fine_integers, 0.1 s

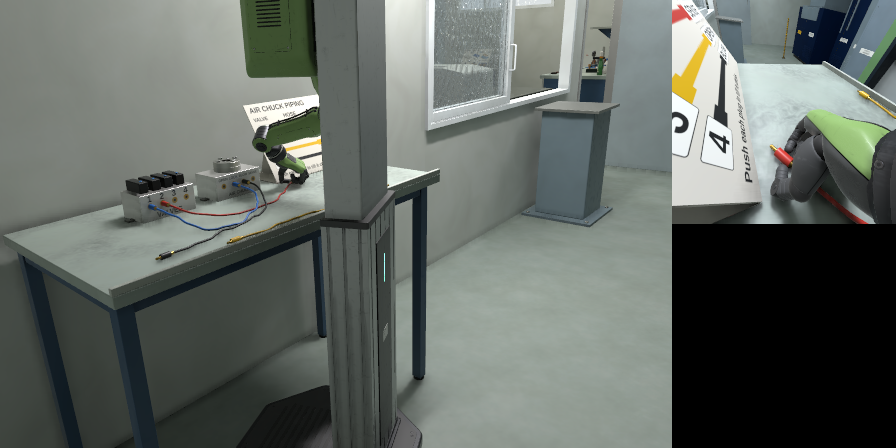R 289 -522 857, 25 -30 -92, -87 -49 -8, 11, tips 18 28 106, 18 64 107, 6 43 74, -10 40 66. Base. Camera -478 1204 1343, 32 -89 -32, -95 -32 -4
28925,-52151,85719,25363,-15151,5717,1060,1757,2803,10644,1771,6383,10723,624,4343,7410,-1002,4029,6601,0,0,0

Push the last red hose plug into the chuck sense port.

29016,-52155,85565,25358,-15131,5751,630,1756,3103,10644,1842,6060,10754,618,4346,7360,-991,3984,6647,15,0,7
